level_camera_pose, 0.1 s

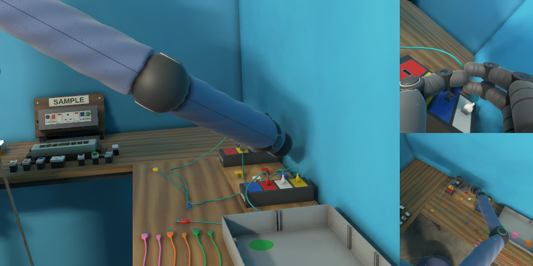R 142 428 1696, -19 9 98, 79 -58 21, 0, tips 0 -8 159, 15 6 160, -15 6 159. Base. Camera 537, -2 24 97, 100 6 0
R535607674481509598579442521000t500500500i500500500m500500500 B500500500

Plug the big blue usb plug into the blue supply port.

R536607674481509598578441521000t500504497i500496497m500497498
